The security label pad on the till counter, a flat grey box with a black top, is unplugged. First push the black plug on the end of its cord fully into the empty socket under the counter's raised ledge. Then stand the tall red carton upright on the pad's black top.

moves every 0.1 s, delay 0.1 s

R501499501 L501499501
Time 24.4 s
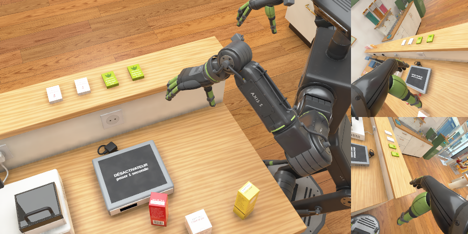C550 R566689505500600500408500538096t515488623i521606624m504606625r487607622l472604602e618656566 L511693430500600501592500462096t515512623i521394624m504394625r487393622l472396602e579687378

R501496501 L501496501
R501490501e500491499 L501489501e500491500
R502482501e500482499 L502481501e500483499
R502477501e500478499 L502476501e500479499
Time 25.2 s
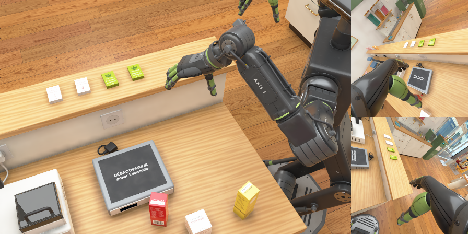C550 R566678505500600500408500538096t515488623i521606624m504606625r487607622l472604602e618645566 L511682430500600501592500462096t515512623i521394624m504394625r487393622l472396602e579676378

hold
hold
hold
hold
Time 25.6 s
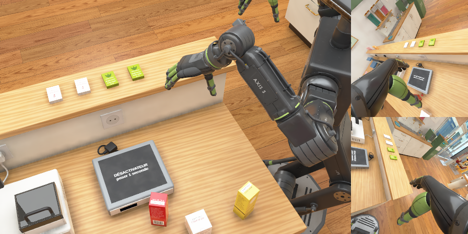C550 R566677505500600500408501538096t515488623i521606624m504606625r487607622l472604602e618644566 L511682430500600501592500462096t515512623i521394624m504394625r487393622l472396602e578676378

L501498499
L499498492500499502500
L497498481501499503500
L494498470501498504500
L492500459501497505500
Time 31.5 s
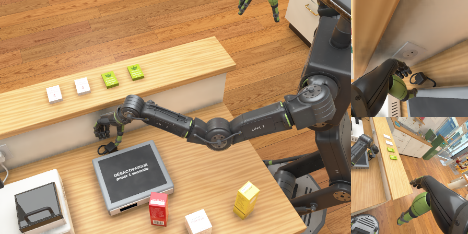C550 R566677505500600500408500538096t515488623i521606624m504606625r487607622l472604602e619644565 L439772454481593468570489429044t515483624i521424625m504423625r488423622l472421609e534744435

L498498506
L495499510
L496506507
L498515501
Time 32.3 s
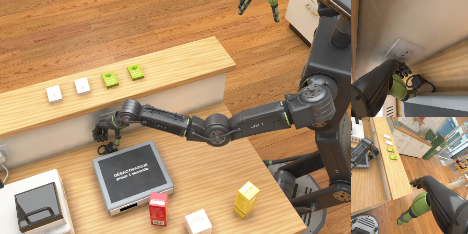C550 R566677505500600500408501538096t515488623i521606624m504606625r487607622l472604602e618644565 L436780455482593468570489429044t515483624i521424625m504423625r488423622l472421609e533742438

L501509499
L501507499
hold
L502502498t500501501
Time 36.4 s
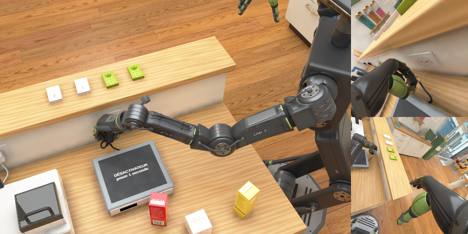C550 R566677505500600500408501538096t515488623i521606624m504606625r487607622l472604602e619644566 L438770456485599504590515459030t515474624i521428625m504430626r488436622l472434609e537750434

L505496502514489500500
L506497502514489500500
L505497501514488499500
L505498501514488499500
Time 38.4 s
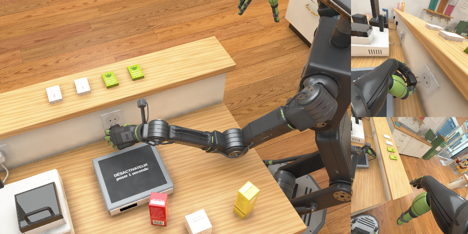C550 R566677505500600500408501538096t515488623i521606624m504606625r487607622l472604602e618644566 L444768461469566569591500541030t514473624i521428625m504429626r488436622l472434609e551769445

hold
hold
L501498503499501501500
L500498506499502502500
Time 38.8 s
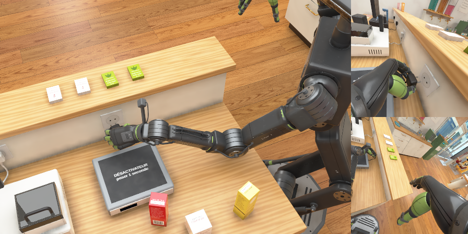C550 R566677505500600500408501538096t515488623i521606624m504606625r487607622l472604602e618644566 L444768461469566569591500541030t515473624i521428625m503430626r488436622l472434609e551769445

L500499508498503503500
L500499510497503503500
L500499509498503502500
L500498506499502502500
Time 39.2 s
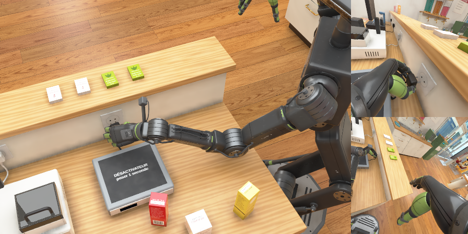C550 R566677505500600500408501538096t515488623i521606624m504606625r487607622l472604602e618644566 L443768463469567568592504538030t515473624i521428625m503430626r488436622l472434609e551769445

L501498503
hold
L502498501500500500500
hold
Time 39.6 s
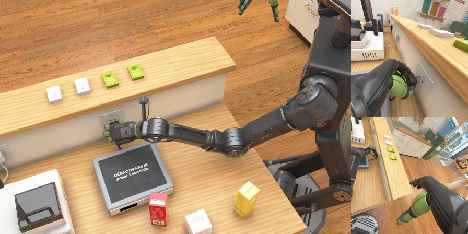C550 R566677505500600500408501538096t515488623i521606624m504606625r487607622l472604602e618644566 L443768465469567567593507536030t515474624i521428625m503430626r488436622l472434609e551769445

hold
L501498501500501502500
L500498501500502503500
L500499502501502502500
L500498504501502502500
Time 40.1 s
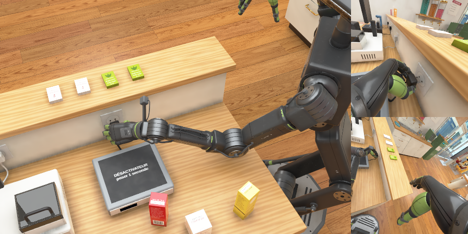C550 R566677505500600500408501538096t515488623i521606624m504606625r487607622l472604602e618644566 L442768465469567568594509534030t515474624i521428625m503430626r488436622l472434609e551769445

L500498505
L500498506
L500498506
L500498505
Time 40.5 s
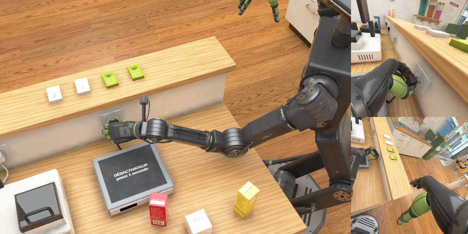C550 R566677505500600500408501538096t515488623i521606624m504606625r487607622l472604602e618644566 L442768467469566568594510533030t515474624i521428625m503430626r488436622l472434609e551769445

L500498504
hold
L501498503
hold
Lt507459480i499526491m502517494
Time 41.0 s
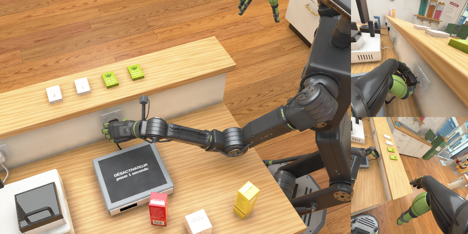C550 R566677505500600500408500538096t515488623i521606624m504606625r487607622l472604602e618644566 L441768468469566568594510533030t515474624i521428625m503430626r488436622l472434609e551769446

L500498505t508451473i499531489m502519493
L499499507t509450471i499532488m501520492r500501500
L499499509t509449470i500534487m501522492r500503500l500502500
L498499511
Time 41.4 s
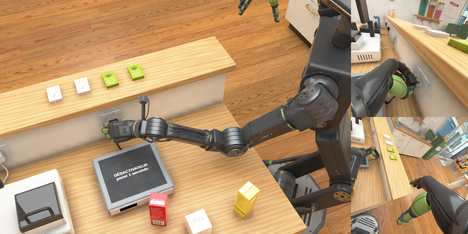C550 R566677505500600500408500538096t515488623i521606624m504606625r487607622l472604602e618644566 L441768468469566568594510533029t513473624i518428625m504430626r487436622l472434609e550769446

L497499512e497497499
L497500512e497498496
hold
L498499511t509448469i499533487m500521492
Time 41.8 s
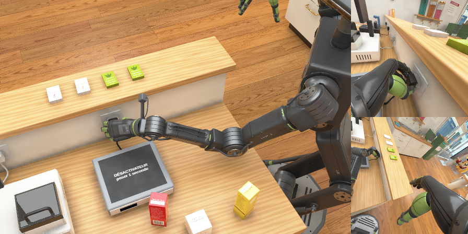C550 R567677505500600500408500538096t515488623i521606624m504606625r487607622l472604602e618644566 L440768469469567568594510533029t514473624i521429625m505430626r487438622l472436609e550768445

L498499512
hold
hold
L499501510
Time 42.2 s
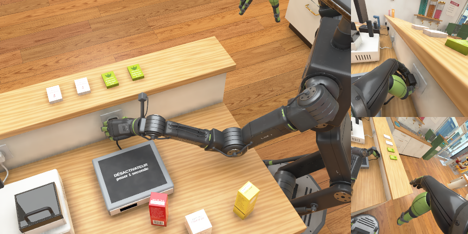C550 R567677505500600500408500538096t515488623i521606624m504606625r487607622l472604602e618644566 L440768470469567568594510533029t512473624i516429625m503429626r487439622l472436609e550768445

L499502513
L498502516
L497502518e499498501
L496502520e498498498
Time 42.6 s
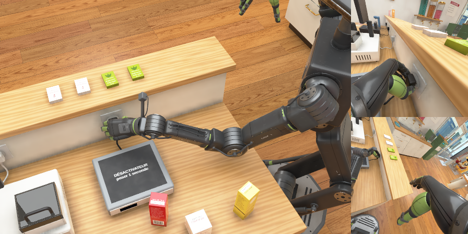C550 R567677504500600500408500538096t515488623i521606624m504606625r487607622l472604602e618644566 L440768470469567568594510533029t512473624i516429625m502429626r487439622l472436609e550768446

L496503520501501500500e498498499
L497503519e499498502
hold
hold
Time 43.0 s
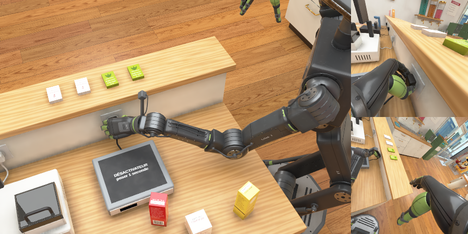C550 R567677504500600500408500538096t515488623i521606624m504606625r487607622l472604602e618644566 L440768471468567567593510534029t512473624i516429625m502429626r486439621l472436609e549767444

hold
L499502513
L500500508501501500500
L502499503
L503498498500500500500
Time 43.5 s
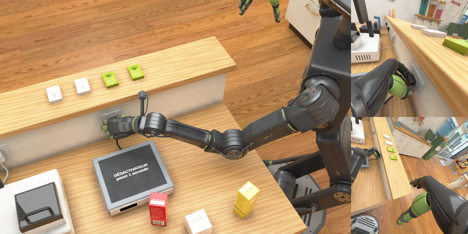C550 R567677505500600500408500538096t515488623i521606624m504606625r487607622l472604602e619644567 L440768471468567567593510534029t512473624i516428625m502429626r486439621l472436609e549768443

L503498498
L503498498
L503498497
hold
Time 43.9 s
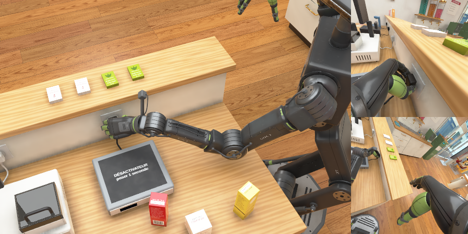C550 R566677506501600500408501538096t515488623i521606624m504606625r487607622l472604602e619644566 L440768471469568566593510534029t513473624i516428625m502429626r487438622l472436609e550768442

hold
L502498500
L501498502t506459481i503527492m502517495
L501498502t502485496i502509499m501506499
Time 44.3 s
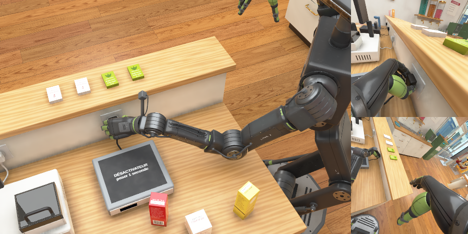C550 R566677505500600500408501538096t515488623i521606624m504606625r487607622l472604602e619644565 L440768471468567567594510534029t513473624i516428625m503429626r487438622l472436609e550768442

L501498502t500501500i500499500m500499500r500499500l500499500
L501498503t500503500i499497500m499497500r500496500l500496500
Lt500504499i498495499m500495499r500494500l500494500
Lt501512500i501490500m501490499r500487500l500486500
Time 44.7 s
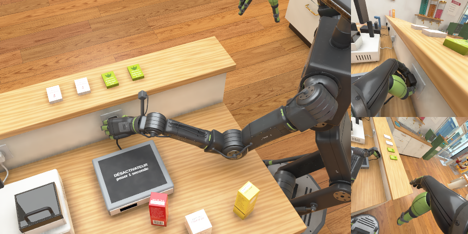C550 R566677505500600500408500538096t515488623i521606624m504606625r487607622l472604602e618644566 L440768471468567567593510534034t513475624i516426626m503427626r487438621l472435609e550768443

Lt502510500i503492500m501494499r500486500l500488500
Lt502506501i503498500m501499500r501485500
L501499500i503504500m501503500r500491500
L504497495t500499500i503505500r500497500
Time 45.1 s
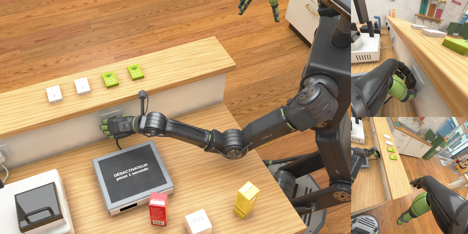C550 R566677505500600500408500538096t515488623i521606624m504606625r487607622l472604602e618644566 L440768471468568567593510534051t514485624i517418625m503420625r487426621l472422609e550768443

L507495488t500499500i504505500r500501501
L511493478
L515489470499499500500i501500500
L517479467497494499500
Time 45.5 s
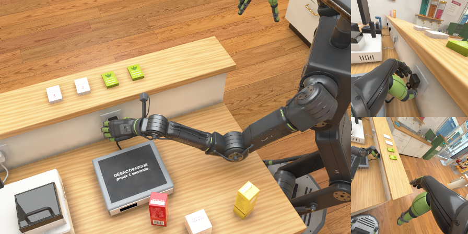C550 R566677505501600500408501538096t515488623i521606624m504606625r487607622l472604602e618644566 L442767468468567567593510534046t515484624i521423625m504422626r488421622l472421609e551769440

L517470468495490498500t500506500i499493500m500494500r500494500l500494500
L519466469494486496500t500514500i499485500m500485500r500485500l501488499
L519467470494484495500l501489499
L519469470494483495500i500491500
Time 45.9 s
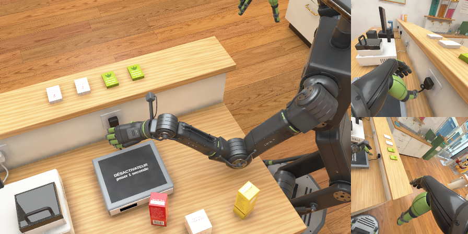C550 R566677505500600500408500538096t515488623i521606624m504606625r487607622l472604602e618644566 L450756451462572557588509547057t515489624i521417626m504417626r488416622l472415609e552770434

L518474469495482494500
L518479468496482493500l500498499
L518483468497483492500t500501500
L518486469497484491500
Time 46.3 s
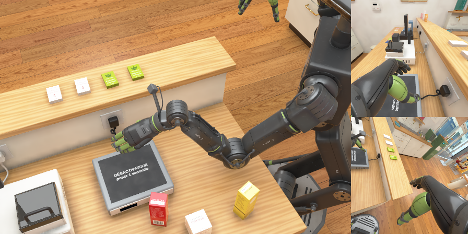C550 R566677505500600500408501538096t515488623i521606624m504606625r487607622l472604602e618644566 L456747439456579543576507565075t515498624i521408626m504408626r488407622l473408608e549767432

L518489469497484490500
L517493469497484489500
L517497469497484489500
L517499469497485489500
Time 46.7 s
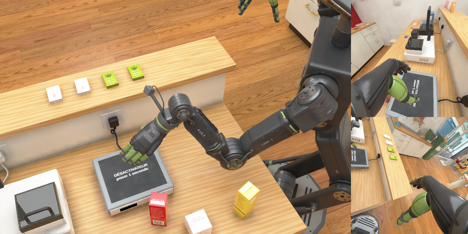C550 R566677505500600500408501538096t515488623i521606624m504606625r487607622l472604602e618644566 L465742422459587527555500583076t515499624i521408626m504408626r488407622l473407607e546761428

L518501468497486488500
L517503466497486487500e493491500
L517505466496487486500e490493518
L518509467495488485500e491494520
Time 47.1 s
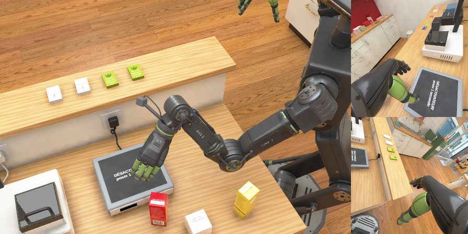C550 R566677505500600500408501538096t515488623i521606624m504606625r487607622l472604602e618644566 L471743409469593517538496592076t515499624i521408626m504408626r488407622l473407607e543757425

L518510467494489485500e495494509
L517510467494491486500e498495499
L516509469494493487500e499497496
L512507478494496490500e500499498
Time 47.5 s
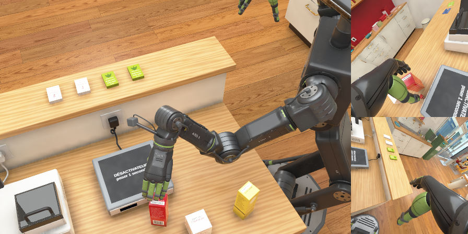C550 R566677505500600500408501538096t515488623i521606624m504606625r487607622l472604602e618644566 L479748394488599507520495598076t515499624i521408626m504408626r488407622l473407607e541755429

L508504487496498494500
L505501495
hold
L501498501
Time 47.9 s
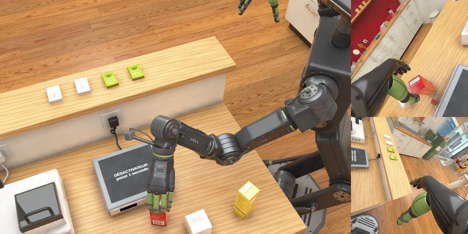C550 R566677505500600500408500538096t515488623i521606624m504606625r487607622l472604602e618644566 L484751385500600501514499599076t515499624i521408626m504408626r488407622l473407607e541755428

hold
hold
hold
L501503502t500497500r500504500l500503502e499502507
L501509503t500490500i500504500m500502499e501505512
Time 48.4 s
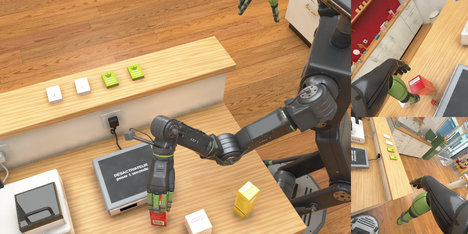C550 R566677505500600500408501538096t515488623i521606624m504606625r487607622l472604602e618644566 L484751385500600500514500599076t515499624i521408626m504408626r488407622l473407607e541755428

L501517503t500496500i500501500m500501500e504509515
L501523502t500489500i500506500m500504500e506512516
L501525502t500502500i500502500e506512517
L502521501e504509516
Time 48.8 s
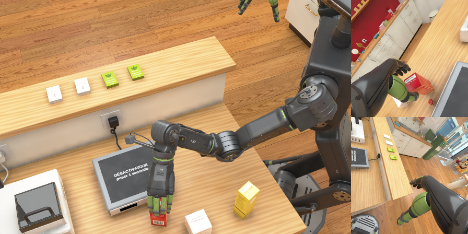C550 R566677505500600500408500538096t515488623i521606624m504606625r487607622l472604602e618644566 L483759386500600501514499599067t515492624i521410626m504409625r488411622l473410609e542758434

L502515501i500499500e503505513
L502509501e502503509
L502504500499500500500e501501505
hold
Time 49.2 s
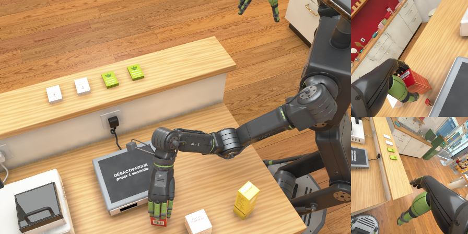C550 R566677505500600500408500538096t515488623i521606624m504606625r487607622l472604602e618644566 L483766386500600501514499599067t515494624i521412626m504412625r488411622l473410609e544761440

hold
L501498501t500495500i500504500m500505500r500504500l500505500
Ll500506500
Lt500495500i500504500m500505500r500504500l500505500
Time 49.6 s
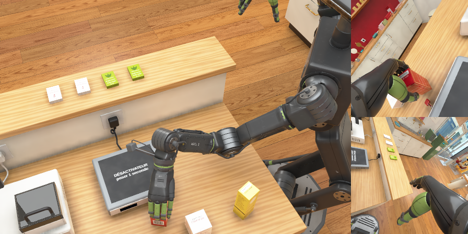C550 R566677505500600500408500538096t515488623i521606624m504606625r487607622l472604602e618644566 L483767386500600500514500599063t515492624i521414626m504414626r488413622l473413609e544761440

Lt500496500i500504500m500505500r500505500l500505500
Lt500496500i500504500m500505500l500506500
Lt500496500i500505500m500505500r500505500
Lt500496500i500505500m500505500r500505500l500505500
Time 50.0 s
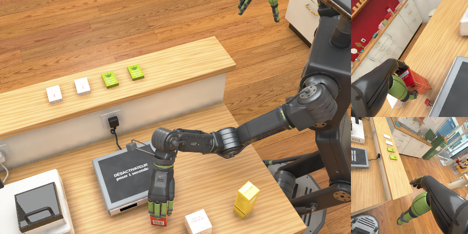C550 R566677505500600500408501538096t515488623i521606624m504606625r487607622l472604602e618644566 L483767386500600500514500599054t515488624i521418626m504420626r488418622l473419609e544761440

Lt500496500i500505500m500505500r500505500l500506500
Lt500496500i500505500m500505500r500505500l500506500
Lt500496500i500506500m500501500r500505500l500505500
Lt500501500i500506500r500506500l500505500
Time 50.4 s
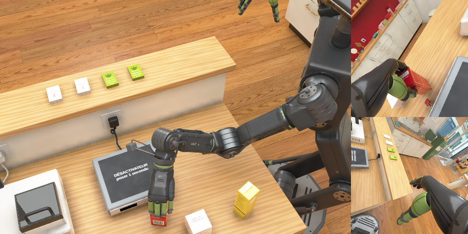C550 R566677505500600500408501538096t515488623i521606624m504606625r487607622l472604602e618644566 L483767386500600500514500599044t515484624i521424626m504424626r488423622l473426609e544761440

Lt500495499i500502499m500502499r500506500l500501500
Lt501486498i500505499m500505499r500502499
Lt502476495i500508498m500506498r500503499
Lt501477495i500510498
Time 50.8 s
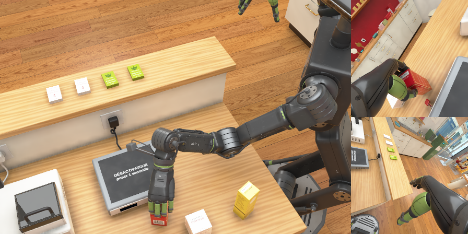C550 R566677505500600500408501538096t515488623i521606624m504606625r487607622l472604602e618644566 L483767386500600500514500599042t515483624i521426625m504426625r488427622l473429609e544761440

Lt501477495i500512498m500507498r500503499l500502500
hold
hold
L501493501
L501485501
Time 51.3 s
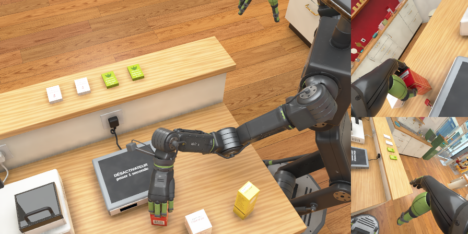C550 R566677505500600500408501538096t515488623i521606624m504606625r487607622l472604602e618644566 L483767386500600500514500599041t516482624i521426626m504426625r488426622l473430609e544761440

L502472500e489484502
L501462501500501500500
L497459507500503500500
L493462514500505500500
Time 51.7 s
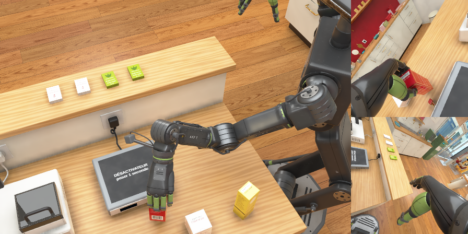C550 R566677505500600500408501538096t515488623i521606624m504606625r487607622l472604602e618644566 L483755386500600500515500599041t516482624i521426626m504426625r488427621l473431609e540755441

L485475527500510500500
L477487538500514500500
L473495544500516500500t500478495i499513497r500502500
L473497544500517500500
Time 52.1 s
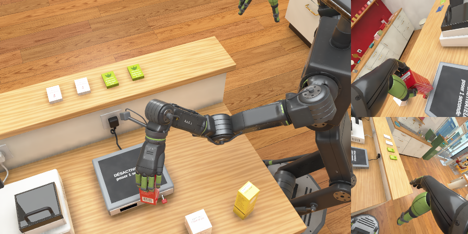C550 R566677505500600500408500538096t515488623i521606624m504606625r487607622l472604602e618644566 L475746399500600500531500595041t516482624i521426626m504426625r488427621l473431609e536748445

L474499544500517500500
L475498542501517501500
L478499538501515501500
L482501531500512501500
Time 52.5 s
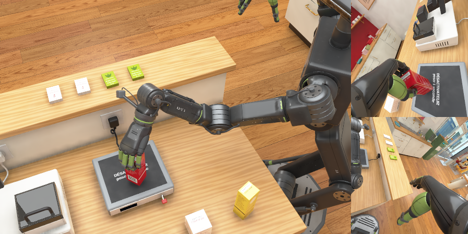C550 R566677505500600500408501538096t515488623i521606624m504606625r487607622l472604602e618644566 L464746416501600500552500585041t515482624i521426625m504426625r487427622l473431609e535745453

L490506519500507501500
L497508508
L501505502501501500500
hold
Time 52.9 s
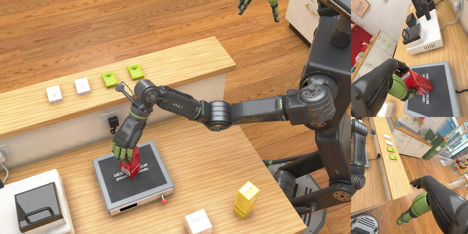C550 R566677505500600500408501538096t515488623i521606624m504606625r487607622l472604602e618644566 L458749425500600500562500579041t515482624i521426625m504426625r487427622l473431609e536744456

hold
hold
hold
L501500501
L501503501
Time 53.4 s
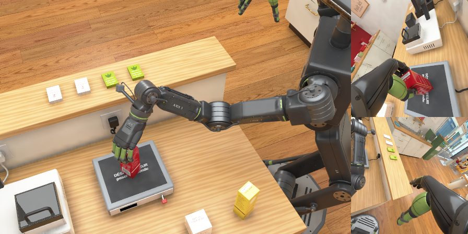C550 R566677505500600500408500538096t515488623i521606624m504606625r487607622l472604602e618644566 L458749425500600501562499578041t515482624i521426625m504426625r487427622l473431609e536745456

L502504500
L502505500t499478495r501503499
L502506500
L502508500
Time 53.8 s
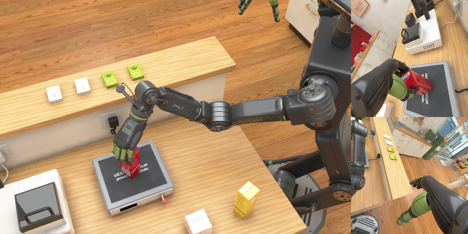C550 R567677505500600500408500538096t515488623i521606624m504606625r487607622l472604602e618644566 L458750425499600500562500578041t515482624i521426625m504426625r488427622l473431609e536745456

hold
hold
L502503499i500512498r500502500
L502500499t499483497i500509498m500505499r500501500
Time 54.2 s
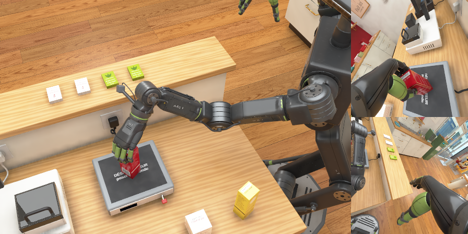C550 R567677505500600500408500538096t515488623i521606624m504606625r487607622l472604602e618644565 L458751425499600500562500578041t515482624i521426625m504427625r488427621l473431609e536746456

L502499499t500494500i500503500m500502500
Lt500501500i500499500m500499500r500499500l500499500
Lt500503500i500497500m500497500r500497500l500496500
Lt500504500i500495500m500495500r500494500l500494500
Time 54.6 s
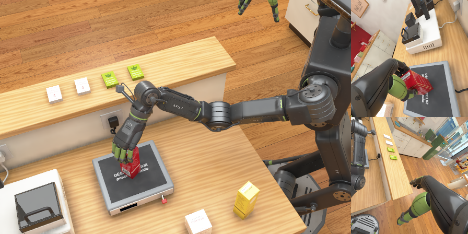C550 R566677505500600500408501538096t515488623i521606624m504606625r487607622l472604602e618644565 L458750425500600501562499578044t515484625i521425625m504426625r488426621l473430609e536745456

Lt500510500i500488500m500488500r500488500l500482500
Lt500510500i500490500m500490500
Lt500506500i500494500
Lt500501500
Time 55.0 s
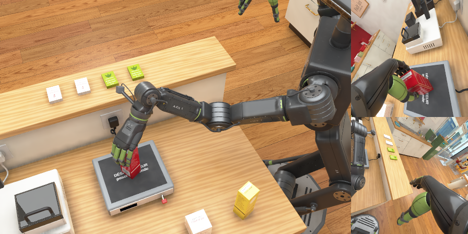C550 R566677505500600500408500538096t515488623i521606624m504606625r487607622l472604602e618644565 L458751424500600501562499578064t515494625i521414625m504415625r488415622l472413609e536745456

hold
L502497501t500505500i500494500m500494500r500493500l500497499
L502493501t500508500i500491500m500491500r500490500l500494498
L501486501
L501476501
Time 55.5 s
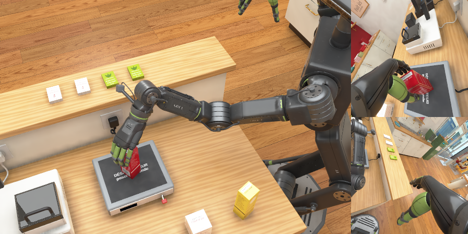C550 R566677505500600500408501538096t515488623i521606624m504606625r487607622l472604602e618644566 L458750425500600501562499578074t515498625i521409626m504409625r488408622l472409608e536745456

L502469501l500498499
L501464500
L501462500l500499500
L502460500l500500501
